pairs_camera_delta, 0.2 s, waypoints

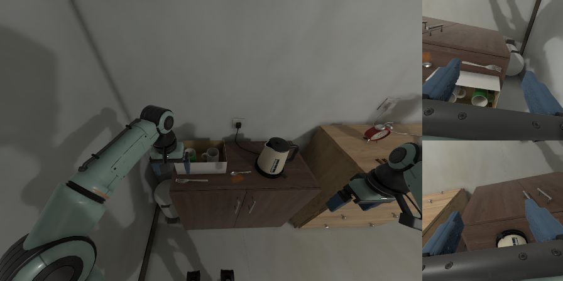R 431 206 444, 0 73 69, -100 2 -2, 94. L -137 109 516, 0 73 69, -100 2 -2, 94. Camera 777, 0 -73 -69

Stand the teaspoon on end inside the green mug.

R: position x=-23 y=-16 z=+37 rotation rx=+0.0 ry=+4.4 rz=+4.8 grip=-5 | L: position x=-34 y=+1 z=-6
